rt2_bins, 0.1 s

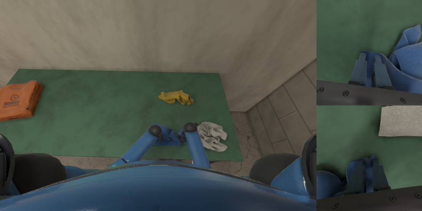R 340 -179 836, 0 0 -100, -60 -80 0, 17. L 324 15 836, 1 -1 -100, 100 -2 1, 16. Base. Head 0 60. Camera 95 0 1749, 50 0 -87, 0 -100 0

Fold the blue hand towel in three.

0 128 128 128 128 128 128 228 128 128 128 128 128 128 226 128 128 128 128 128
